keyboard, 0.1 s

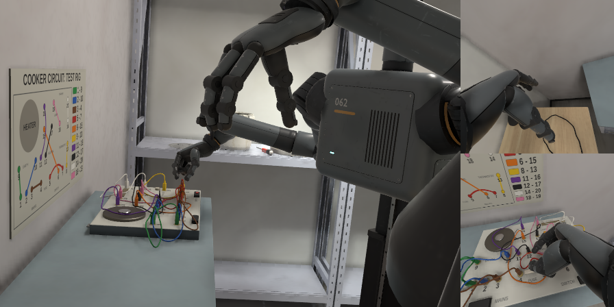R -127 342 1467, -15 79 -59, -90 14 42, 7, tips 17 30 124, 25 63 124, 6 44 75, -13 41 67. L 30 52 562, 0 100 0, 84 0 55, 96, tips 17 13 122, 29 -106 123, 6 -107 125, -18 -107 121. Base. Camera 468, 1 17 99, 100 -8 0

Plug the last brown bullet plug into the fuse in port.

R> a1 f2 s8 q7
